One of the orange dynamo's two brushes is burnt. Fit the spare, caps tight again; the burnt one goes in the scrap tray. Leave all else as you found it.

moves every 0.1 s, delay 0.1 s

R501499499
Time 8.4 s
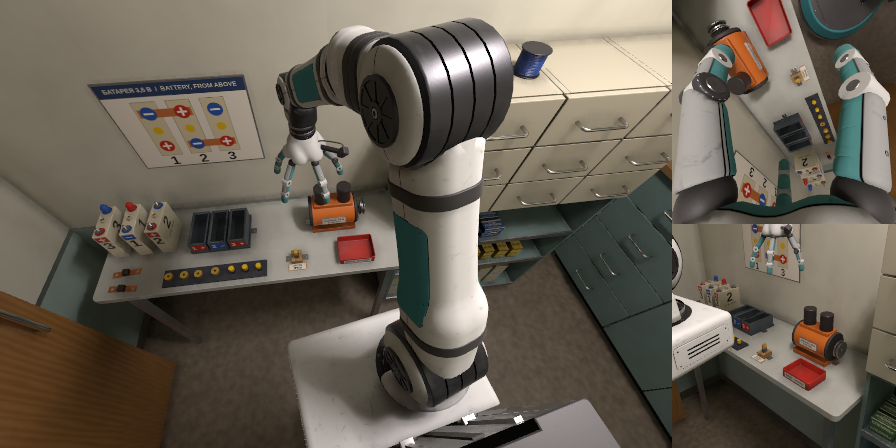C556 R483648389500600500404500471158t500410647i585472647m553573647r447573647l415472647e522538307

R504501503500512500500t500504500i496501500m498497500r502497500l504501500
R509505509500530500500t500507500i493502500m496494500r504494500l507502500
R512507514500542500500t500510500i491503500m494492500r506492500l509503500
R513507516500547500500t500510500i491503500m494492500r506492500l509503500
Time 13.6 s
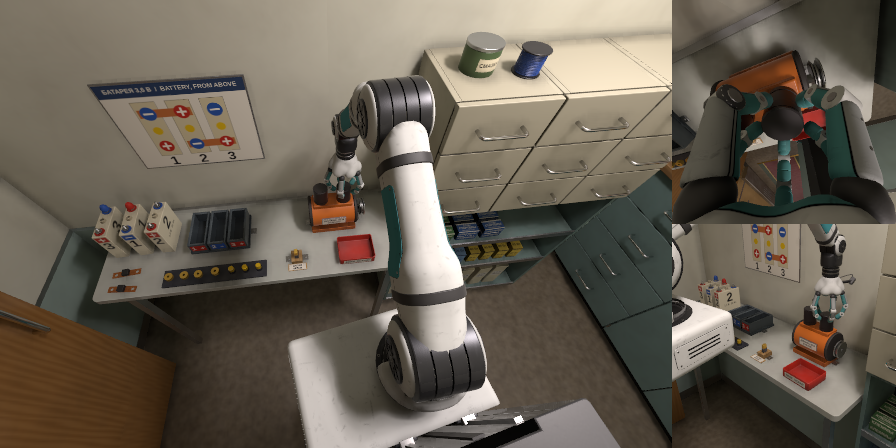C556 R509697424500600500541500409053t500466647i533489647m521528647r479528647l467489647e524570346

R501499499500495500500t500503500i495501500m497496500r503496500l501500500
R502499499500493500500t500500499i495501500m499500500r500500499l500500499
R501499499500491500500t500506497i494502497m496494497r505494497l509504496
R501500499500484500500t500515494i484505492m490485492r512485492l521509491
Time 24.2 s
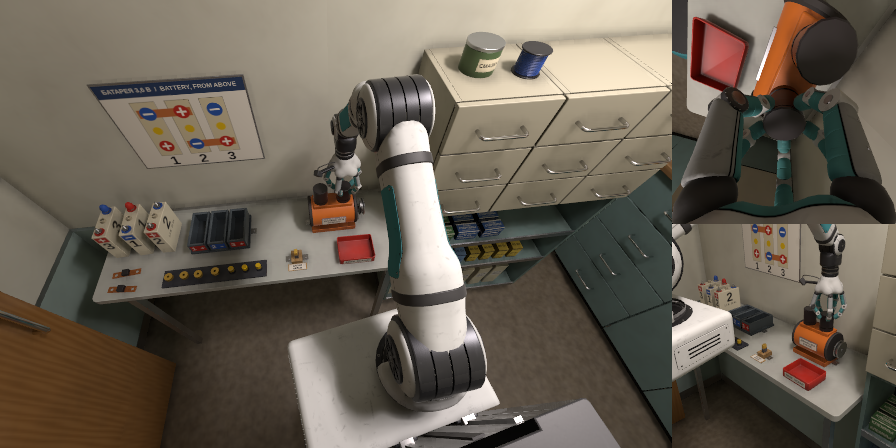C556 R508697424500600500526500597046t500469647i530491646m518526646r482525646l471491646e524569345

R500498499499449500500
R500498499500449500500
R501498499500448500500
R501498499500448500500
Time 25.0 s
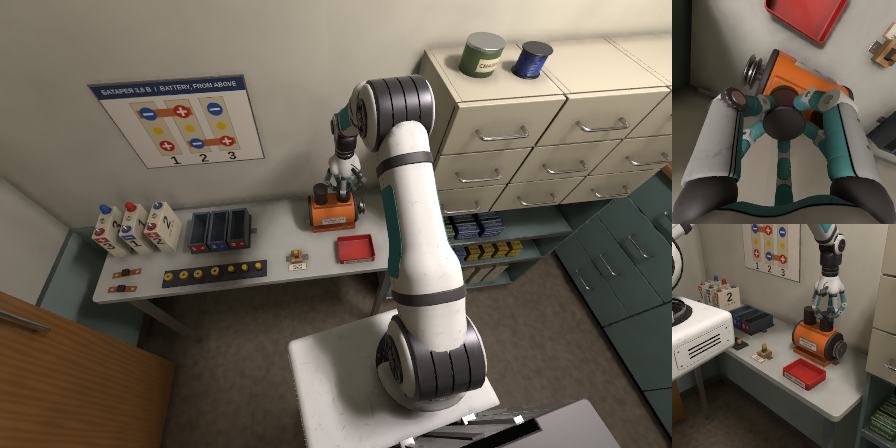C556 R508696424500600500403500526046t500469647i530491646m518526646r482525646l471490647e524570346

R501498499500449500500
R501498499500449500500
R501498499500449500500
R501498499500448500500
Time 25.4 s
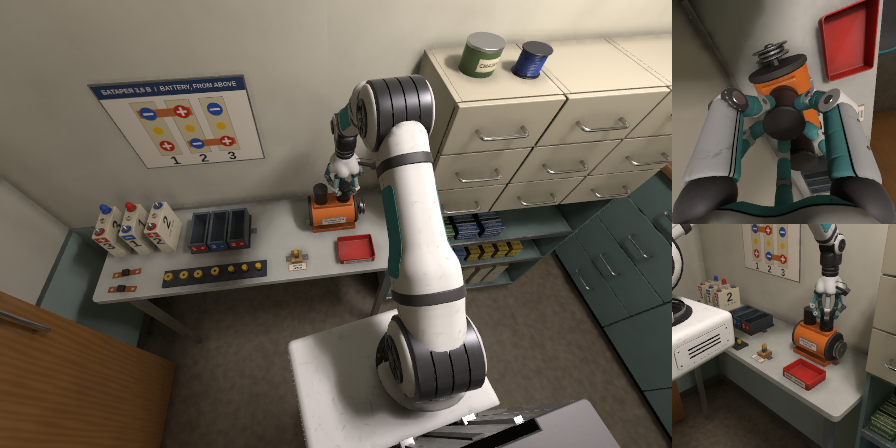C556 R508696424500600500413500450046t500469647i530491646m518526646r482525646l471490647e524570346

R501498499500448500500
R501498499500449500500
R501498499501455500500
R501498499501467500500
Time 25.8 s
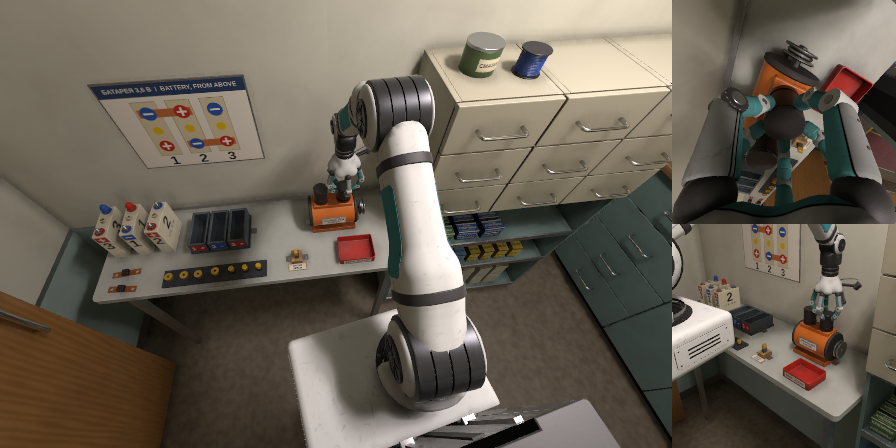C556 R508696424500600500473500404046t500469647i530491646m518526646r482525646l471490647e524570346

R501498499500480500500
R501498499500491500500
hold
hold
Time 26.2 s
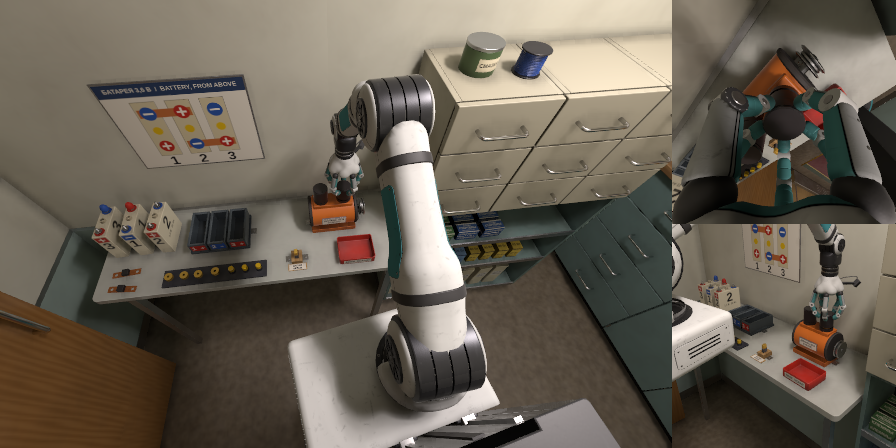C556 R508696424500600500498500400046t500469647i530491646m518525646r482525646l471490647e524569345

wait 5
R501498499500501500500t500506498i491502497m495492497r506493497l508503497
R501498499500502500500t500501500i499500500m500499500r501499500l501500500
R501498499500502501500t500499500i501500500m500501500r499500500l499500500
R501498499500502501500m500501500r499500500
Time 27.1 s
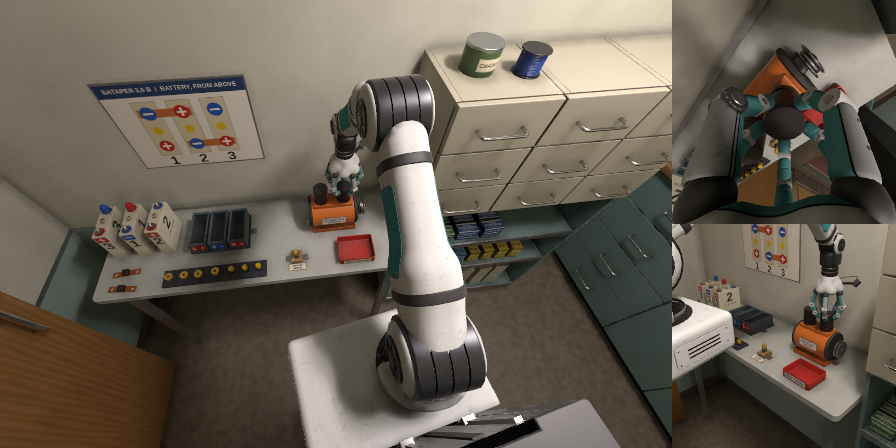C556 R508696424500600500497500400047t500468647i531490647m518526647r482525647l470490647e524569345

R502498499500504500500t500500499i500500499r499501499l499500499
R501499499500509500500t500499499i501500499m500501499
R501499499500526500500t500497500i503499500m502502500r498502500l498499500
R501499499500543500500t500497500m502502500l498498500
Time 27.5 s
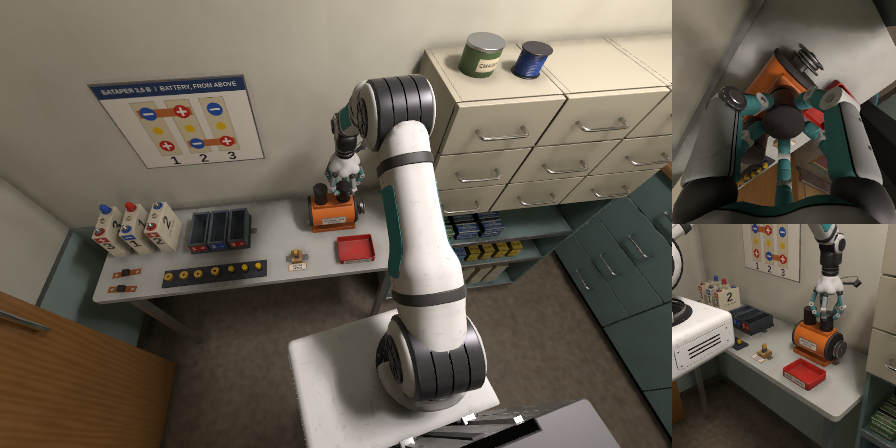C556 R508696424500600500489500401050t500466647i532490646m519527647r481527646l468490647e524569345

R501499499500550500500t500498500i501500500
R501499499500551500500
R501499499500551500500l499500500
R501499500500551500500r500501500
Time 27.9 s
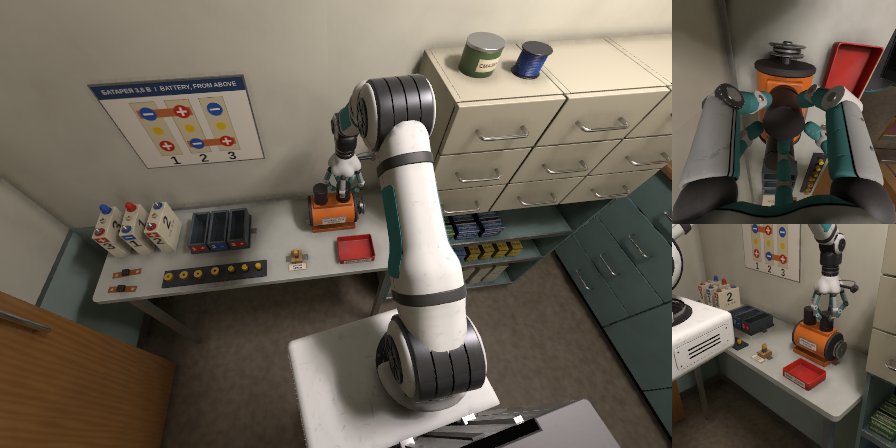C556 R508696424500600500427500432055t500464647i534489646m521529647r479528647l467489647e524569345

R501499500500552500500
R501499499500552500500
R501499499500551500500
R500499499500551500500
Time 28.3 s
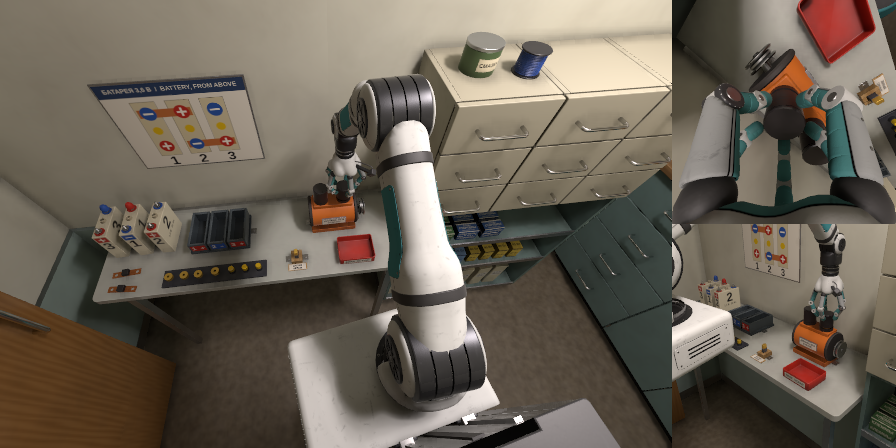C556 R508696424500600500400500504056t500464647i534489646m521529647r479529647l466489647e524569345

R500499499500551500500
R501499499500551500500i500499500
R501499499500551500500
R501499499500551500500
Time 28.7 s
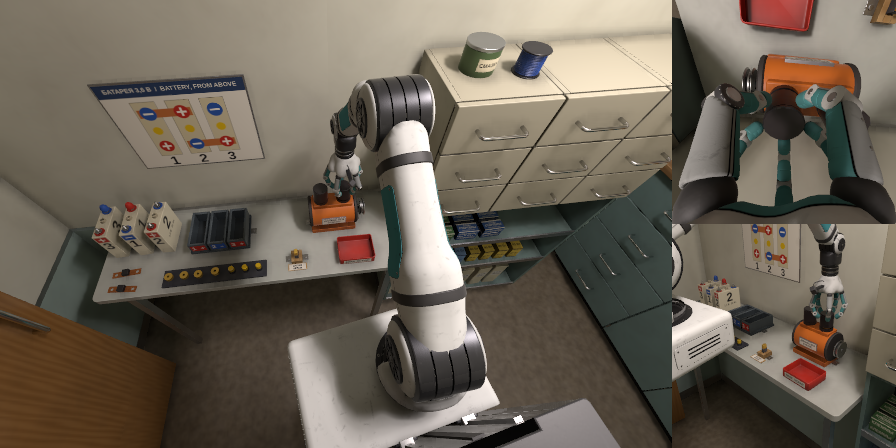C556 R508696424500600500432500573056t500464647i534489646m521529647r479529647l466489647e524569346

R501499499500552501500
R501499499500552501500
R501499499500551500500
R501499499500551500500
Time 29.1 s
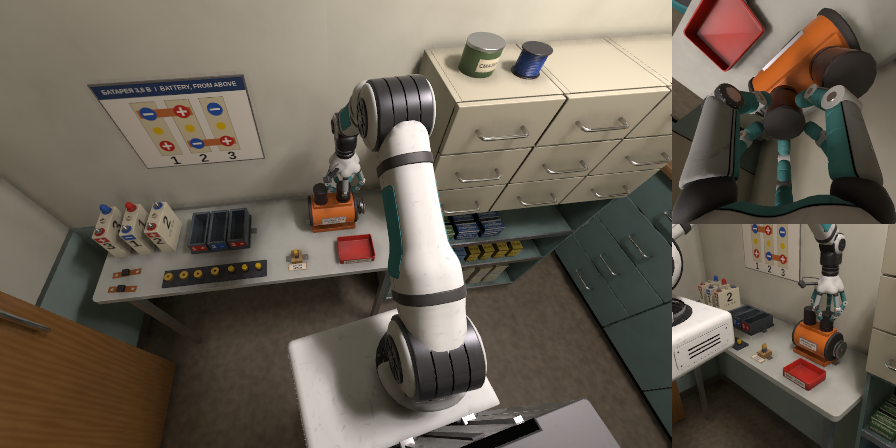C556 R508696424500600500504500600056t500464647i534489646m521529647r479529647l466489647e524569346

R501499499500551500500
R501499500500551500500
R501499500500551500500
R501499499500551500500
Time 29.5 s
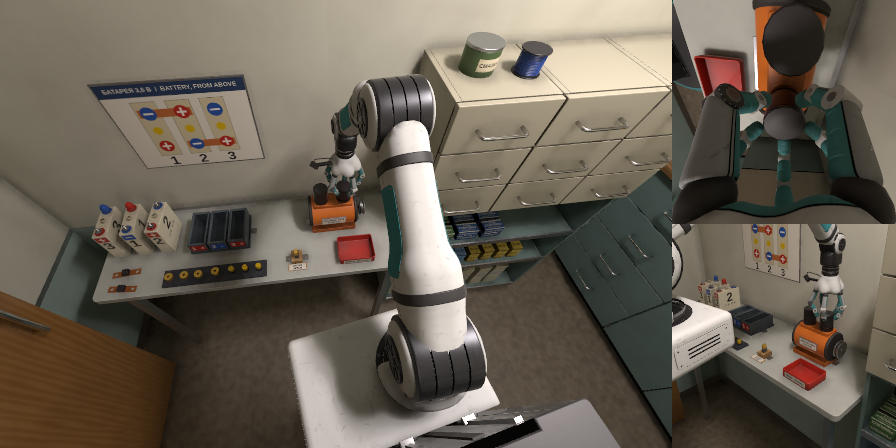C556 R508696424500600500573500568056t500464647i534489646m521529647r479529647l466489647e524569346

R501499499500552500500
R501499499500552500500
R501499499500551500500
R501499499500551500500
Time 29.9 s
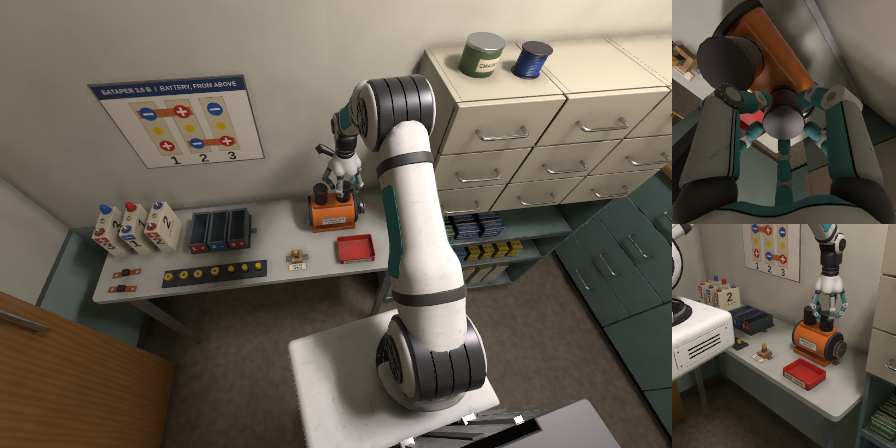C556 R508696424500600500600500496056t500464647i534489646m521529647r479529647l466489647e524570346

R501499499500551500500
R501499499500551500500
R501499499501545500500
R500499499501533500500
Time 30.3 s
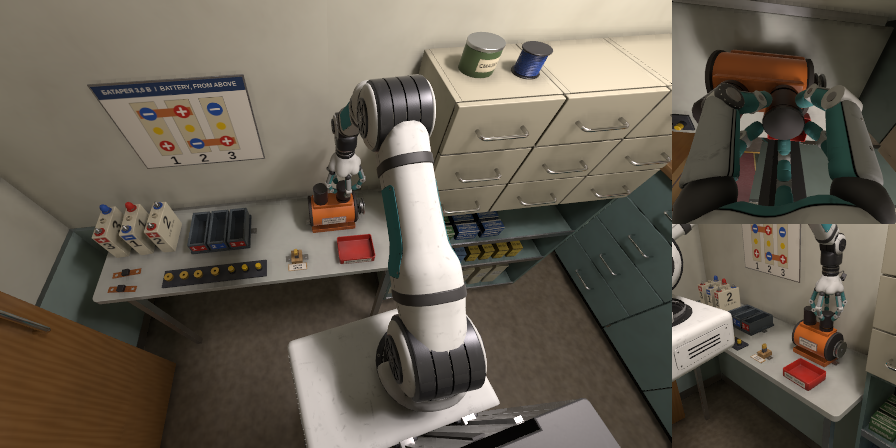C556 R508696424500600500568500427056t500464647i534489646m521529647r479529647l466489647e524569346

R500499499500520500500
R501499499500509500500
R501499499500502500500
hold
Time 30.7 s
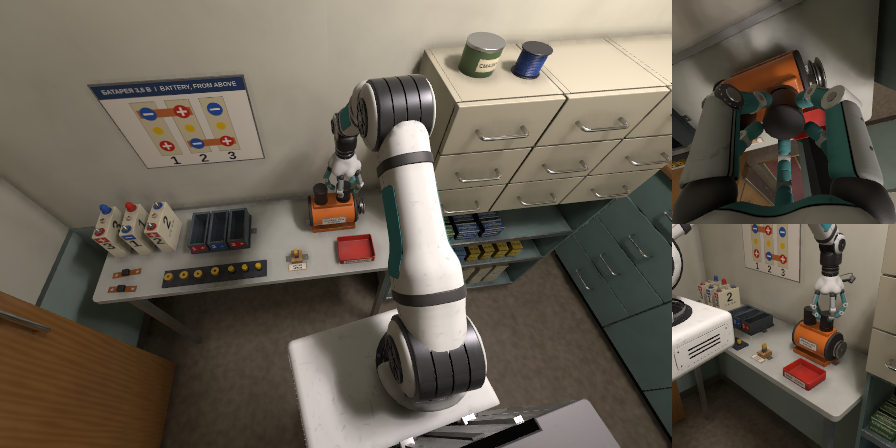C556 R508696424500600500539500408056t500464647i534489646m521529647r479529647l466489647e524569345

hold
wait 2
R501500500
hold
hold
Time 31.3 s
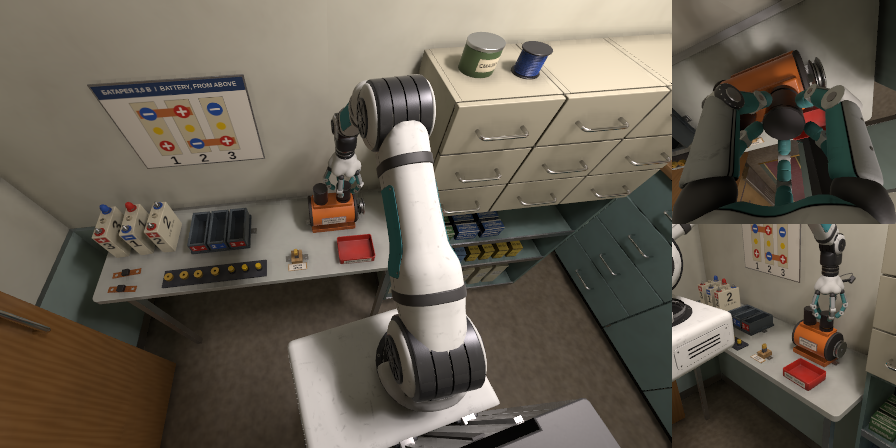C556 R508696424500600500540500408056t500464647i534489646m521529647r479529647l466489647e524569346

hold
R501499499500499500500t500503500i498501500m498497500r502497500l503501500
R501499499500498500500t500505500i496502500m497496500r503496500l505502500
R500499499500498500500t500505500m497496500r503496500
R500499499500498500500t500505500i496502500m497495500r503495500l505502500
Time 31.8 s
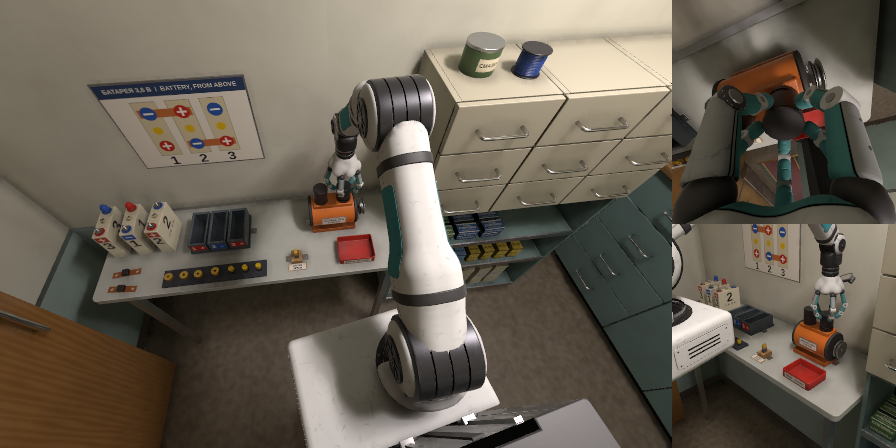C556 R508696424500600500541500409050t500467647i532490646m519527647r481527647l469490647e524570346

R501499499500496500500t500501500i499500500m499498499r501498499l502501499
R501499499500490500500t500505498i494502498m495493497r505493497l507502497
R501499499500474500500t500509496i488503495m492488494r508489494l512504494
R501499499500458500500t500511495i485505493m490486492r510487493l516506493
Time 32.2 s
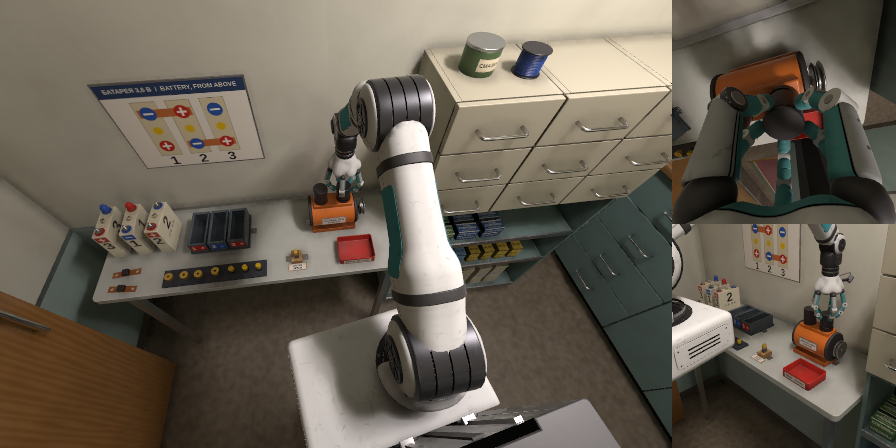C556 R508696424500600500553500415048t500468647i531490647m519526647r481526647l470490647e524570346

R501499499500450501500
R501498499500449501500
R501498499500449500500l514506494
R501498499501448500500
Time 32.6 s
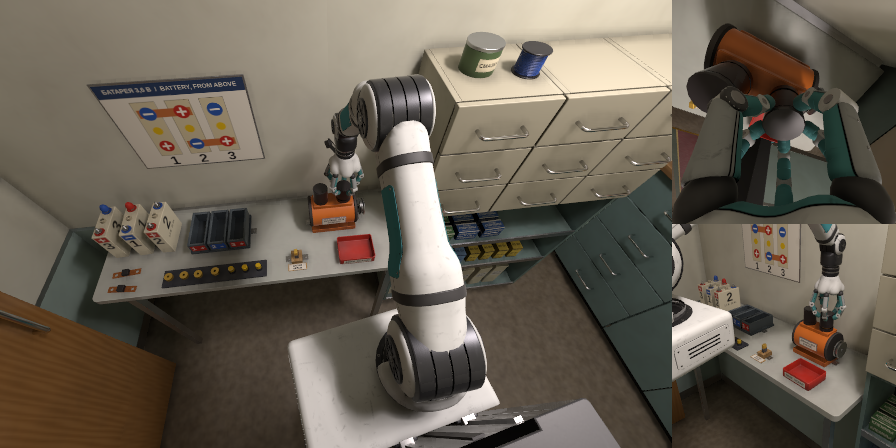C556 R508696424500600500596500474046t500469646i530490646m518525646r482525646l471490646e524570346

R501498499500448500500
R501498499500449500500
R501498499500449500500
R501498499500449501500
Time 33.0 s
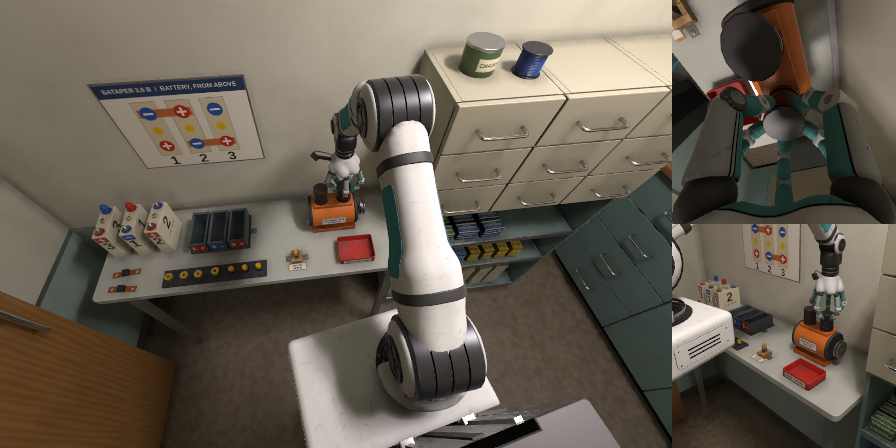C556 R508696424500600500587500550046t500469646i530490646m518525646r482525646l471490646e524569345

R501498499500448501500
R501498499500448500500
R501498499500449500500
R501498499500449500500
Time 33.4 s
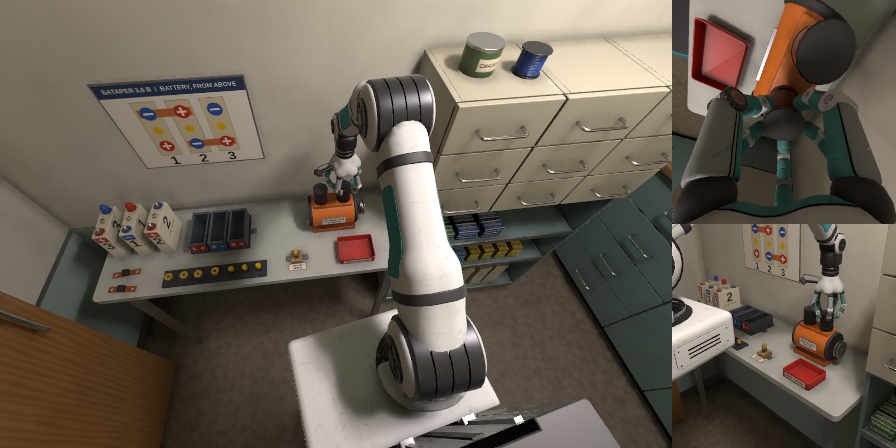C556 R508696424500600500526500597046t500469646i530490646m518525646r482525646l471490646e524570346

R501498499500449500500
R501498499500448500500
R501498499500448500500
R501498499500449500500
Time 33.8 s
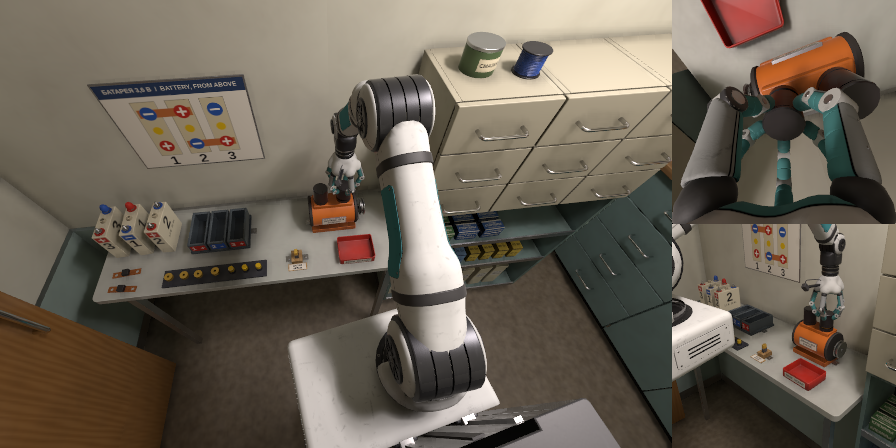C556 R508696424500600500450500587046t500469646i530490646m518525646r482525646l471490646e524570346

R501498499500449500500
R501498499500449501500
R501498499500449500500i486504494r511488493
R501498499500448500500
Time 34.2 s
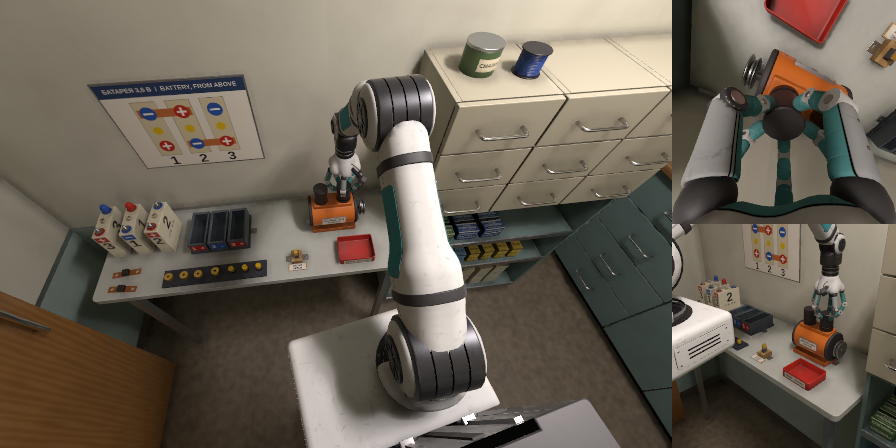C556 R508696424500600500404500527046t500469646i530490646m518525646r482525646l471490646e524569345

R501498499500448500500
R501498499500449500500
R501498499500449500500
R501498499500448500500
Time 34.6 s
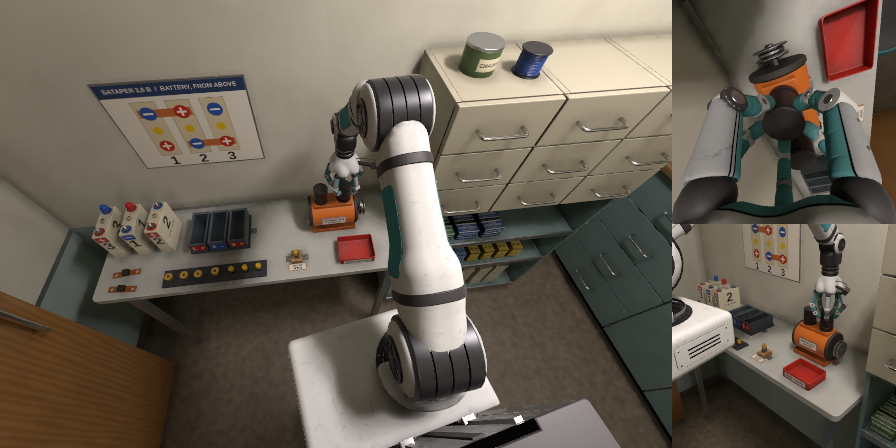C556 R508696424500600500413500450046t500469646i530490646m518525646r482525646l471490646e524569345

R501498499500448500500
R501498499500449500500
R501498499500455500500
R501498499500467500500
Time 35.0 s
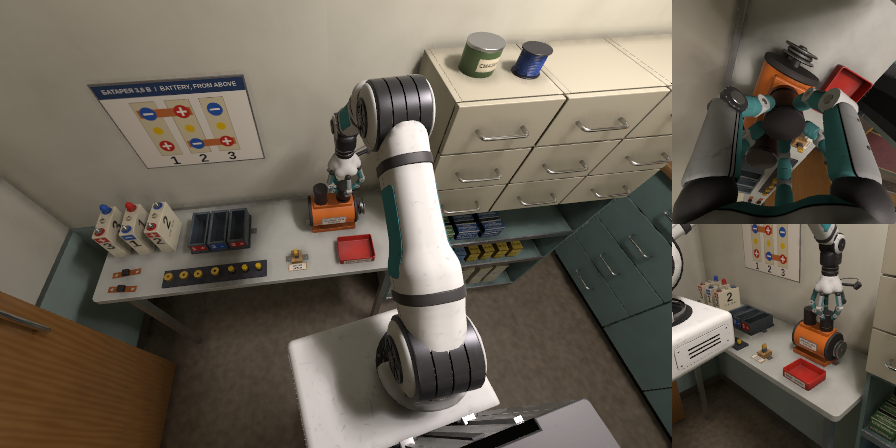C556 R508696424500600500472500404046t500469646i530490646m518525646r482525646l471490646e524569345

R501498499500480500500
R501498499500491500500
hold
hold
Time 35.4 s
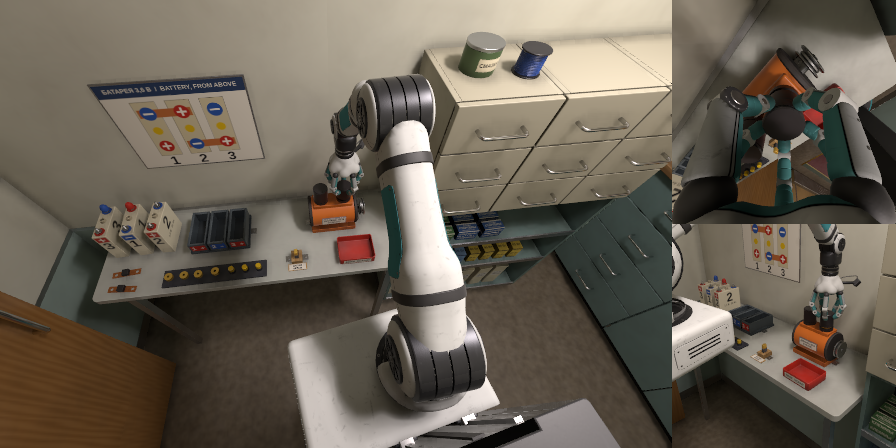C556 R508696424500600500498500400046t500469646i530490646m518525646r482525646l471490646e524569345

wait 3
R501497499
hold
hold
R501497499500501500500t500506498i492503497m495493497r506493497l508503497
R501497499500502500500t500501500i499500500m499499500r501499500l501500500
R501498499500502500500t500499500i501500500m500501500r499500500l499500500
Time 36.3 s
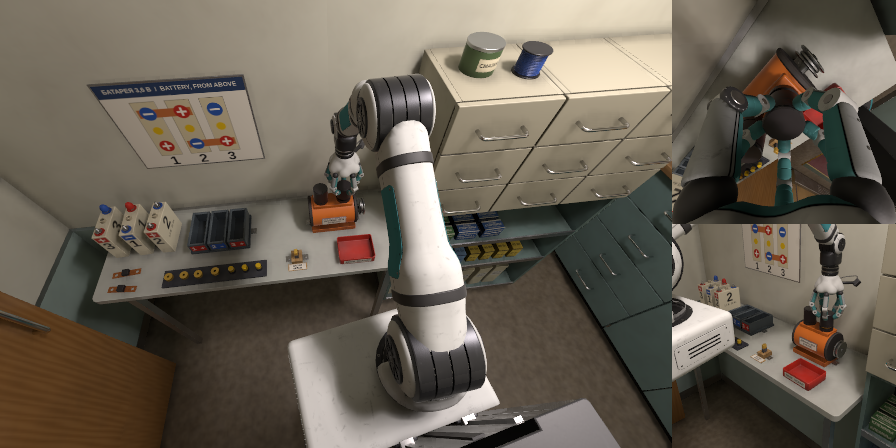C556 R508696424500600500497500400047t500469646i530490646m519525646r482525646l470490646e524569345

R501498499500503500500r499500500
R501498499500505500500t500499499i500500499m500500499r500500499l499500499
R501498499500509500500i501500499m500501499r500501499
R501499499500525500500t500498500i502500500m501502500r499502500l498499500
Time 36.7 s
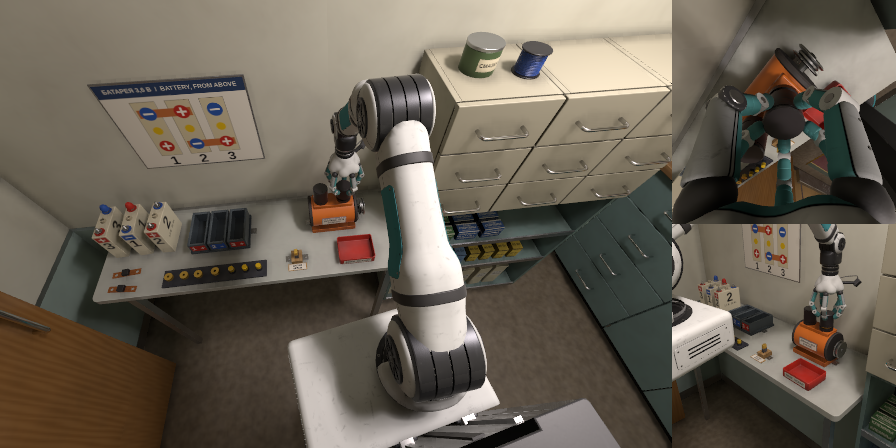C556 R508695424500600500492500400050t500467646i531489646m519527647r481527647l468490646e524569345

R501499499500543500500r499502500
R501500499500551500500t500499500i501500500m501501500r499501500l499499500
R501499499500552500500m501501500r499501500
R501499499500552500500t500499500i501500500l499500500
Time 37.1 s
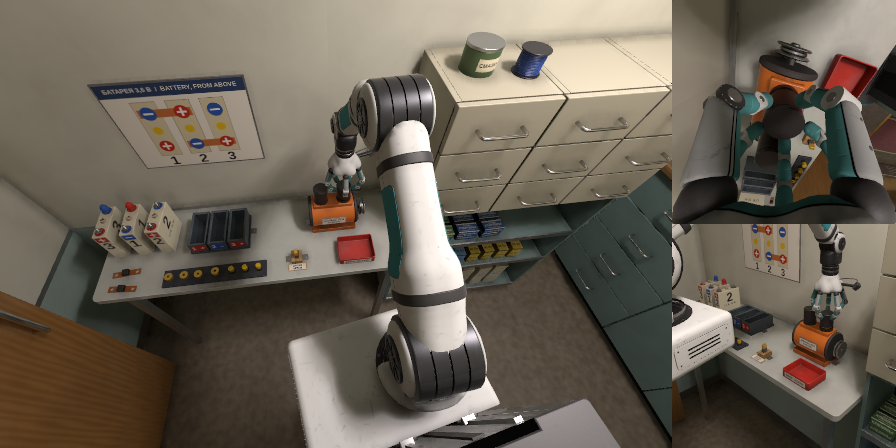C556 R508695424500600500441500420054t500465646i533489646m520528647r480529647l467489646e524569345

R501499499500552500500
R501499499500552500500r499500500
R501499499500552500500
R501499499500552500500
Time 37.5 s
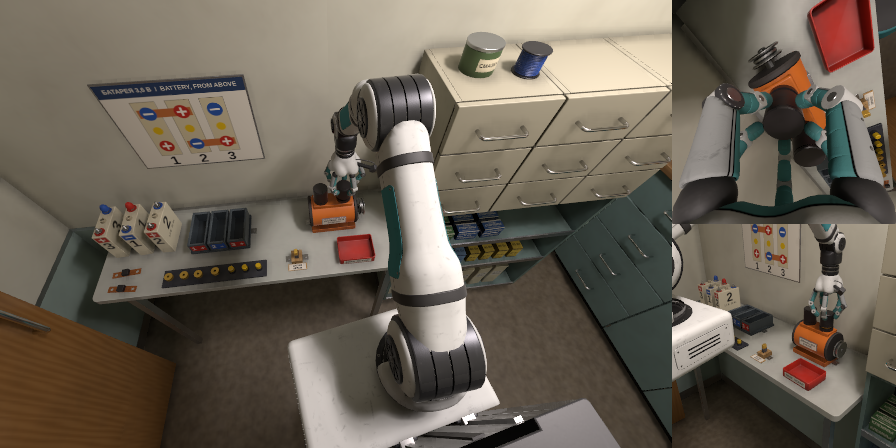C556 R508695424500600500401500486055t500464646i534489646m521529646r480529647l466489646e524569345

R501499499500552500500
R501499499500545500500
R501499499500532500500
R501499499500518500500
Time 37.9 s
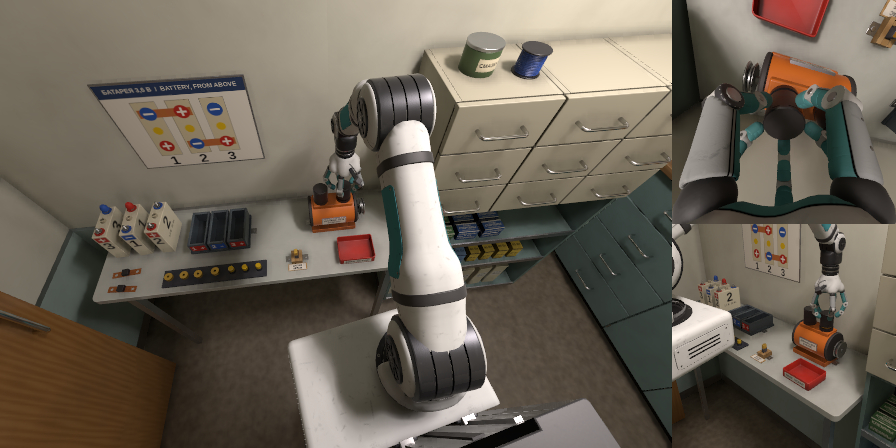C556 R508695424500600500418500558055t500464646i534489646m521529646r479529647l466489646e524569345

R501499499500507500500
hold
hold
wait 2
R500500500
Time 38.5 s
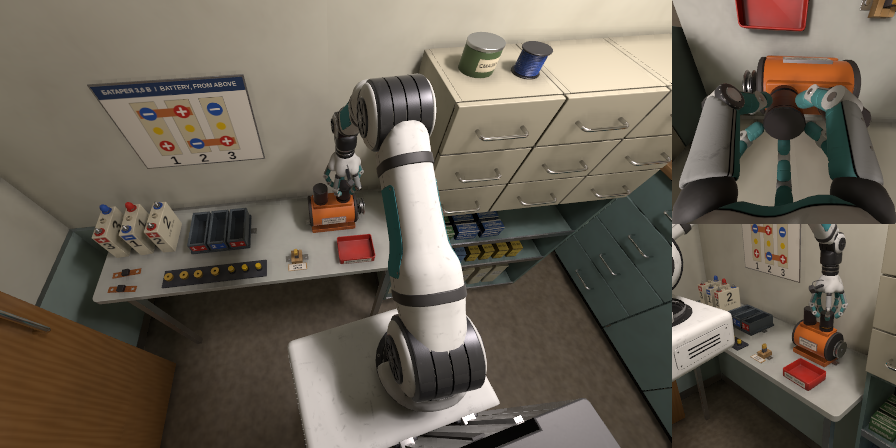C556 R508695424500600500429500570055t500464646i534489646m521529646r479529647l466489646e524569345

hold
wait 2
Rt500503500i498501500m498497500r502497500l503501500
R501499499500498500500t500504500i497501500m497496500r503496500l504501500
Rt500504500r503496500
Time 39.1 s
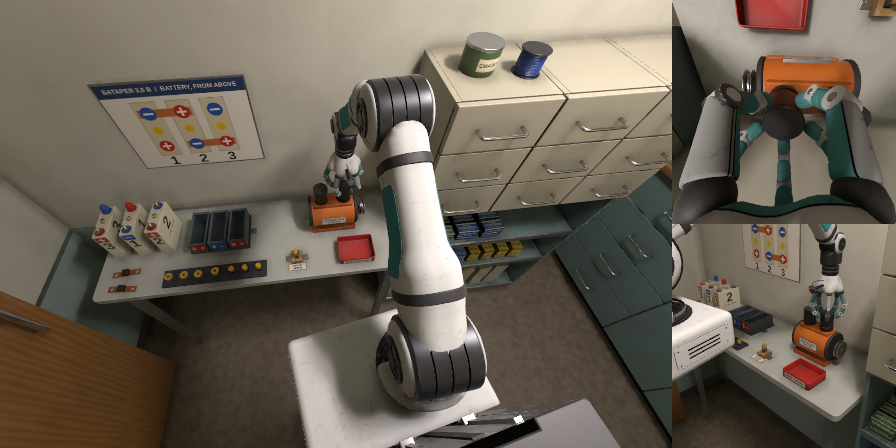C556 R508696424500600500429500570054t500465646i533489646m521528646r479528647l467489646e524569346

R501499499500498500500t500504500i497501500m497496500r503496500l504501500
R501499499500495500500t500499500i496501501m500500499r500500499l499500500
R501499499500490500500t500502499i498501499m498497498r503497498l503501499
R501499499500474500500t500505498i494502497m495492496r506493496l508503497
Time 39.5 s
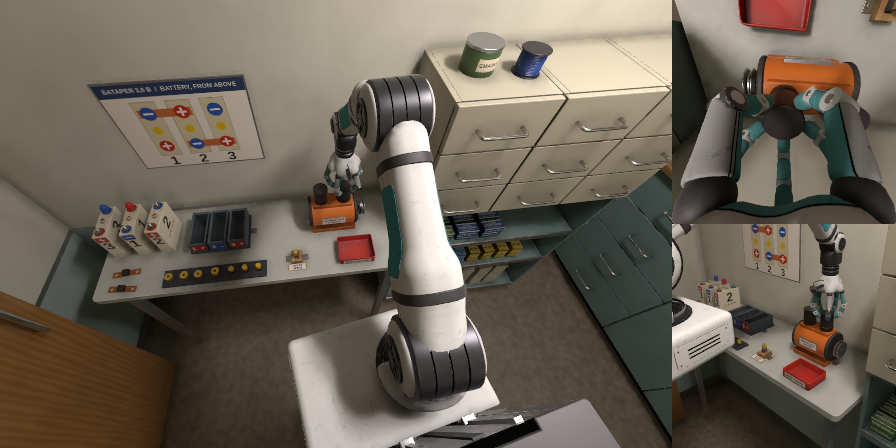C556 R508696424500600500425501566049t500468647i531490647m519527647r481526647l469490647e524569346

R501499499500457500500t500509497i489503495m492489495r509489495l512504495
R501498499500450501500m492489495l512504495
R501498499500448501500r508489495
R501497499501448500500
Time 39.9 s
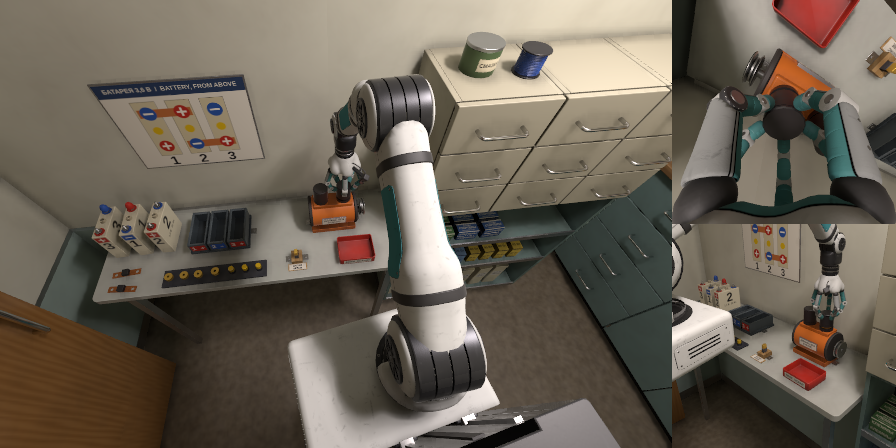C556 R508696424500600499401500517047t500469646i530490646m518525646r481525646l470490646e524569345

R501497499501448500500
R501497499500448500500
R501497499500448500500
R501497499500448500500
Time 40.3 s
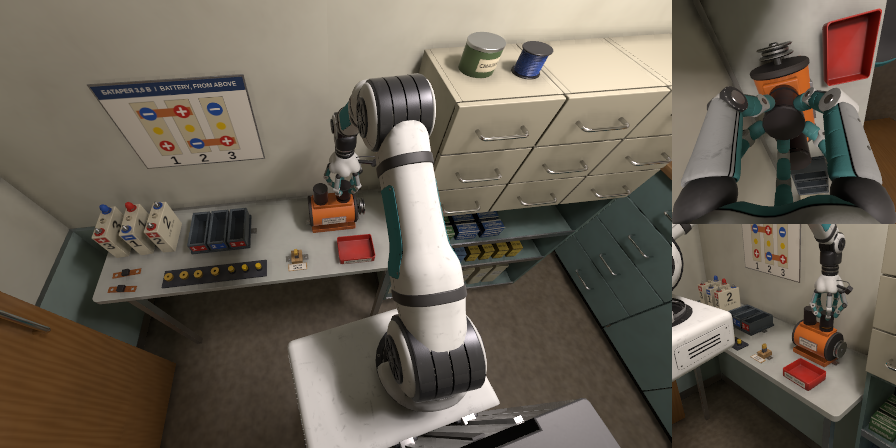C556 R508695424500600500419500441047t500469646i530491646m518525646r481525646l470490646e524569345

R501497499500448501500
R501498499500455501500
R501499499500468500500
R501499499500481500500
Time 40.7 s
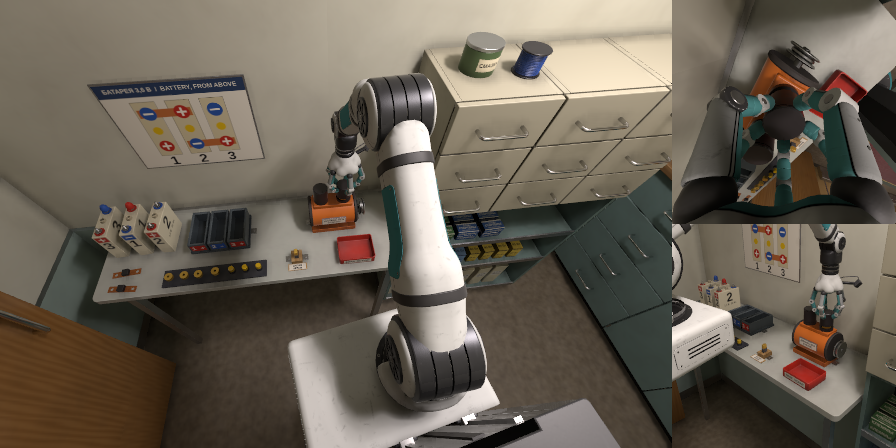C556 R508695424500600500481500402047t500469646i530490646m518525646r481525646l470490646e524569345

R501499499500492500500
hold
hold
R501493499
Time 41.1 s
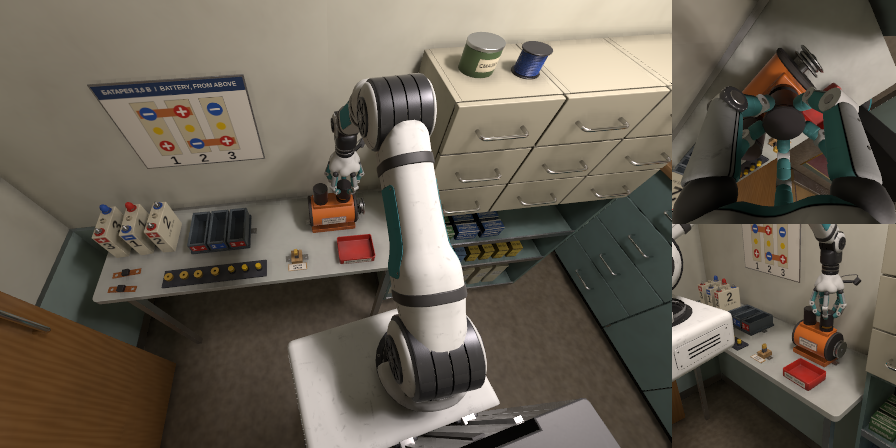C556 R508695424500600500499500400047t500469646i530490646m518525646r481525646l470490646e524569345

R501486499t500508497r509490496
R501479499
R501472499
R501467499
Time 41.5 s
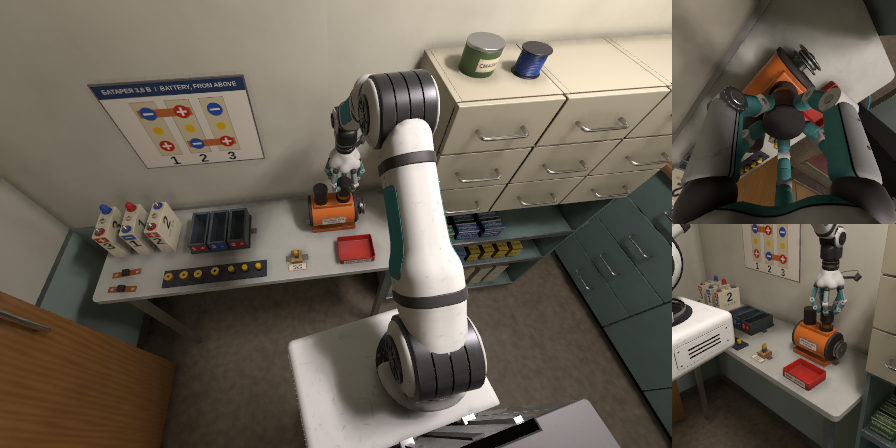C556 R508690424500600500498500400047t500469646i530490646m519525646r482525647l470490646e524566343

R501466499
R501472499
R501481499
R500490500
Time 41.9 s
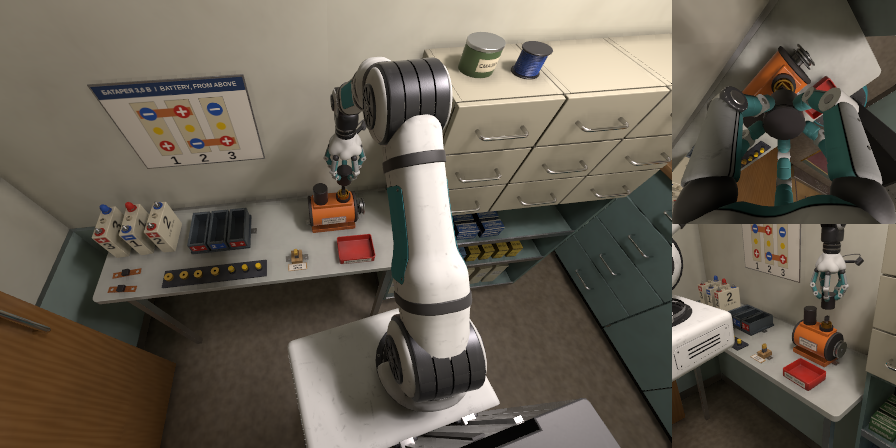C556 R508676424500600500498500400047t500469646i530490646m519525646r482525647l470490646e525560339

hold
R501499499i491504497r509490495
hold
hold
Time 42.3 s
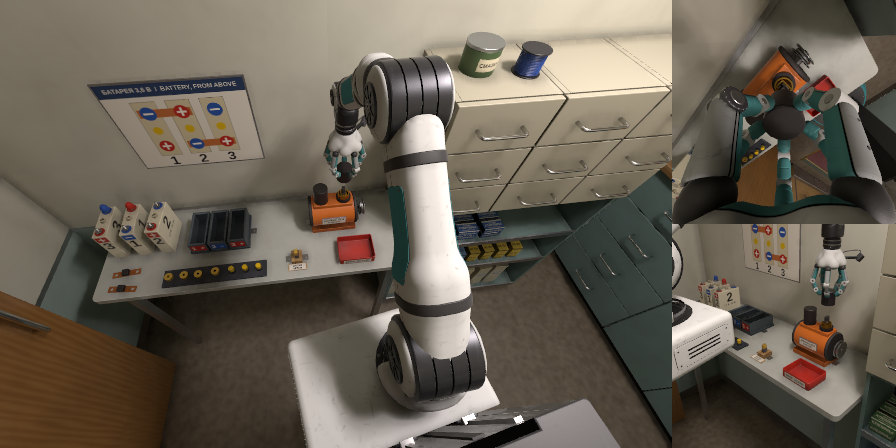C556 R508674424500600500498500400047t500469646i530490646m519525646r482525647l471490646e525559338

hold
R490500496500504500500
R477502493500510500500
R463503490500515500500
R454504487500519500500
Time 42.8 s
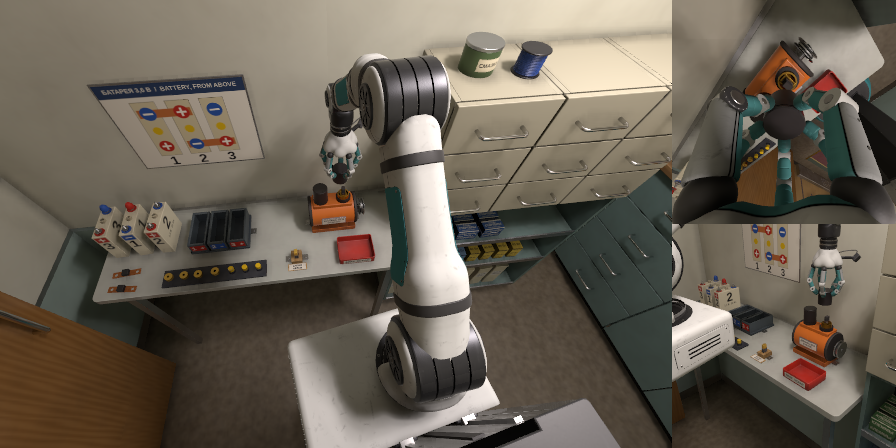C556 R503675423500600500491500400047t500469646i530490646m519525646r482525647l471490646e523559337

R449504486500521500500
R448504486501522500500
R448504486501522501500
R448505486500522501500
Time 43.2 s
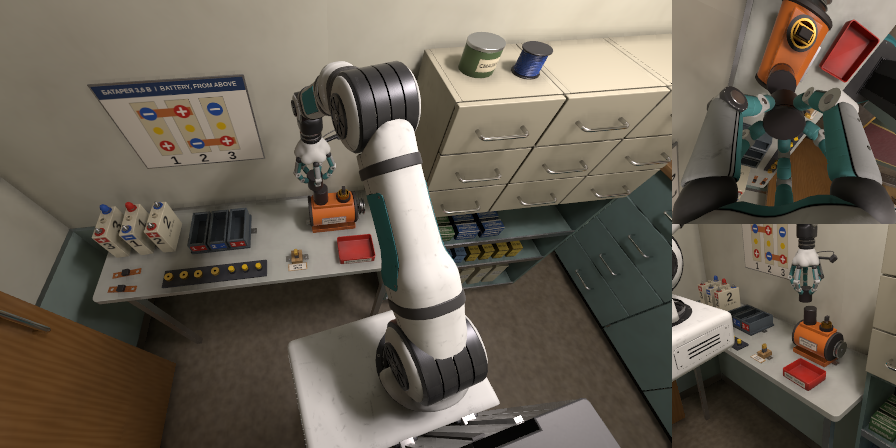C556 R481677417501600500461500408047t500469646i530490646m519525646r482525647l471490646e513561336

R449508486500522501500m491491496r508489494
R451513486500522500500
R457523487500522500500
R465534490500522501500
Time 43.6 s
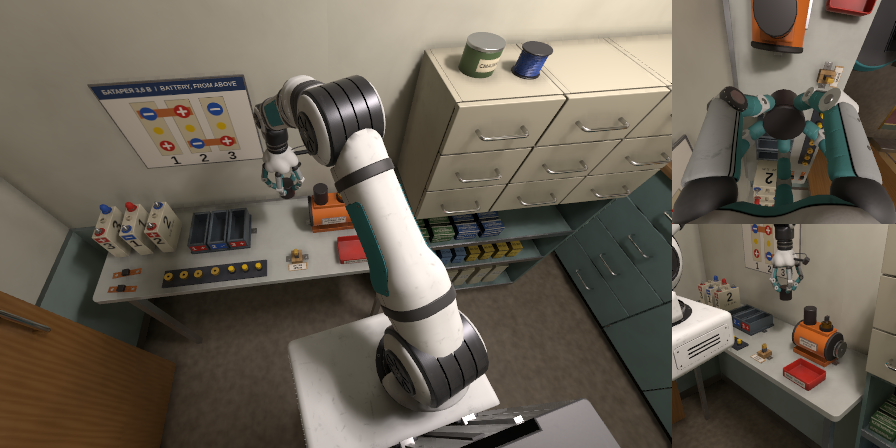C556 R458681411501600500433501426046t500469646i530490646m519525646r482525646l471490646e502566335

R477544494500522501500
R488550496500522501500
R496553498500522501500
R500553499500522501500
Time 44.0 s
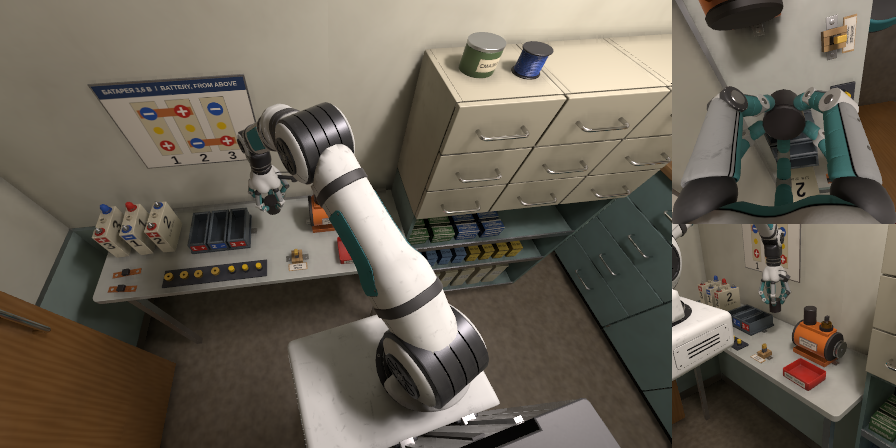C556 R447700408501600500412500453046t500469646i530490646m519525646r482525646l471490646e494579339

R502553499501521500500
R502550499501519500500
R501540499500512501500
R501528499m491490495r509490494l510503496
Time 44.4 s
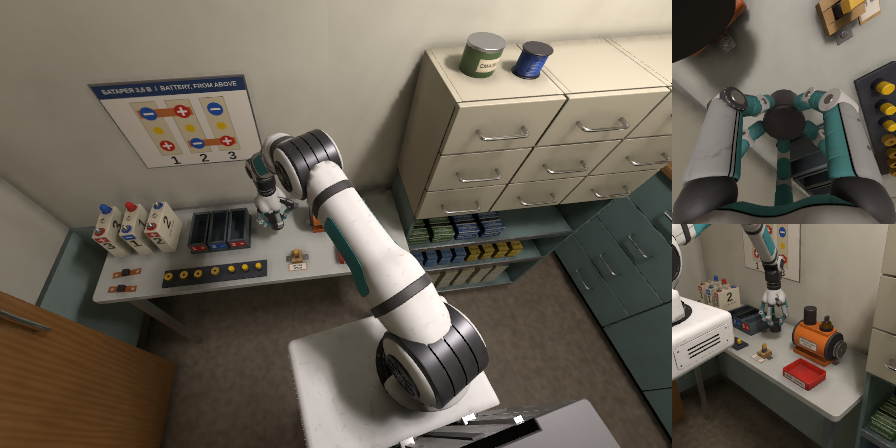C556 R446724408501600500401501483046t500469646i530490646m519525646r482525646l471490646e490595344

R501516499
R502509499501500500500
hold
R501500499
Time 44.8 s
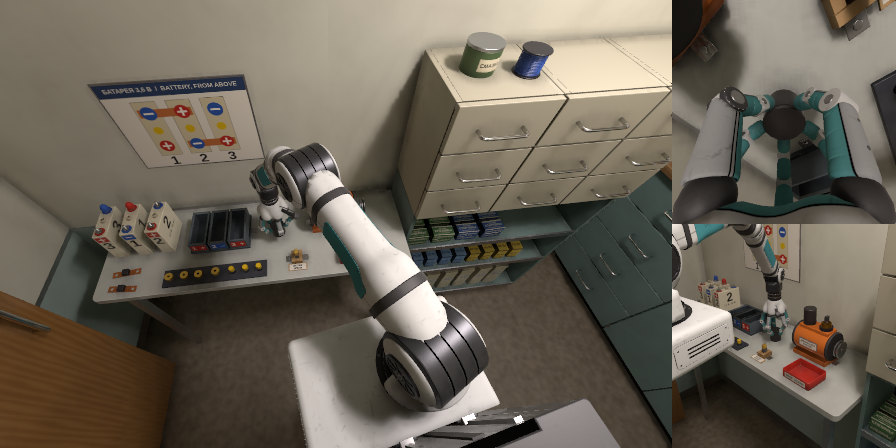C556 R447733408500600500401500487046t500469646i530490646m519525646r482525646l471490646e490602345

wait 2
Rt500506497i493503497m493493496r507492496l508503497
Rt500502499i498501499m498497499r502497499l503501499
Rt500499500i501500500m500501500r500501500l499500500
hold
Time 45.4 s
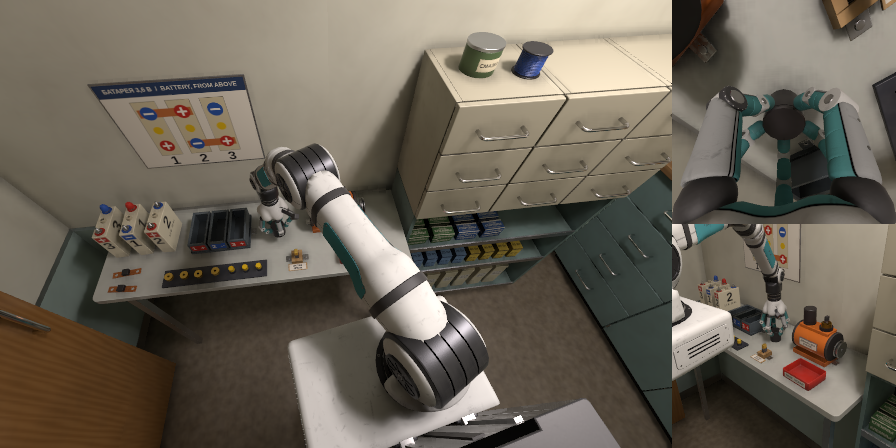C556 R446734408500600500401500487047t500468646i531490646m519525646r481525646l470490646e489602345

Rt500499500i501500500m500501500r500501500
Rt500499500m501501500l499500500
Rt500497500i503499500m502502500r498502500l497499500
Rt500496500i504499500m503503500r497503500l496498500
Rt500497500i503499500m502503500l497499500
Rr499502500
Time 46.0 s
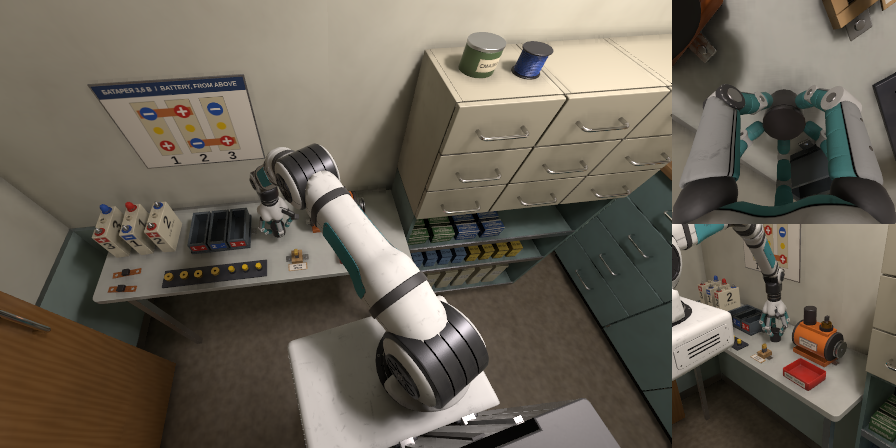C556 R447734408500600500401500487055t500464646i534489646m521528647r479528647l467489646e489602345

R501497500t500499500l499500500
R501488500r500501500l499500500
R501476499i501499500
R501463499l499500500
